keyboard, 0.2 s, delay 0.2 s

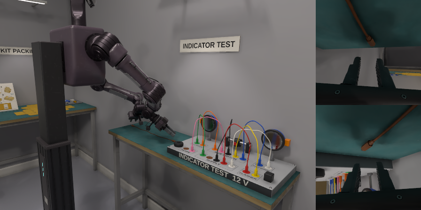R 103 461 1316, 77 61 -17, 21 0 98, 29. L -183 462 1627, -30 62 73, -92 0 -39, 28. Base. Camera 1316, 0 21 98, 100 -1 0

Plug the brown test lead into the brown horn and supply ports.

L> f4
